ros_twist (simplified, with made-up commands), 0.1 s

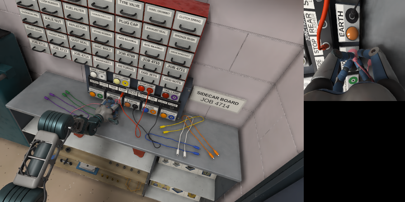R 842 126 756, 97 -11 -21, -7 70 -71, 6, tips 0 -13 156, 25 0 159, 0 12 156, -20 0 157. Base. Camera 84 -232 1644, 70 12 -70, 30 -94 14

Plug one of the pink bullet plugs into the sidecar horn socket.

twist: {linear: {x: 0.000, y: 0.000, z: 0.000}, angular: {x: 0.00, y: 0.00, z: 0.00}}
gripper: {position: 0.000}
thumb: {thumb_x: 0.000, thumb_y: 0.000, thumb_z: 0.000}
index: {index_x: 0.000, index_y: 0.000, index_z: 0.000}
middle: {middle_x: 0.000, middle_y: 0.000, middle_z: 0.000}
ring: {ring_x: 0.000, ring_y: 0.000, ring_z: 0.000}
cmd_vel: {linear: {x: 0.000, y: 0.000}, angular: {z: 0.00}}
